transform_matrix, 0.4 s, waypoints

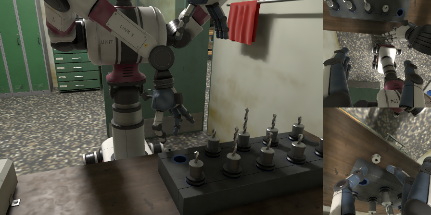R 503 53 91, 11 8 -99, -59 81 0, 45, tips 0 -32 145, 23 102 129, 0 30 147, -23 103 129. L 422 183 380, 0 0 -100, 0 -100 0, 126, tips 0 76 145, 23 -74 147, 0 -74 147, -23 -74 147. Camera 1146 -173 427, -90 28 -34, 30 95 0
right matrix: -0.800 -0.590 0.112 0.503 -0.584 0.808 0.083 0.053 -0.140 0.001 -0.990 0.091; gripper: 0.045; thumb: 0.000 -0.032 0.145; index: 0.023 0.102 0.129; middle: 0.000 0.030 0.147; ring: -0.023 0.103 0.129
left matrix: 1.000 0.001 0.001 0.422 0.001 -1.000 0.000 0.183 0.001 0.000 -1.000 0.380; gripper: 0.126; thumb: 0.000 0.076 0.145; index: 0.023 -0.074 0.147; middle: 0.000 -0.074 0.147; ring: -0.023 -0.074 0.147

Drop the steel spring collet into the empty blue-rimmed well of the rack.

right matrix: -0.799 -0.591 0.112 0.506 -0.585 0.806 0.086 0.052 -0.141 0.003 -0.990 0.038
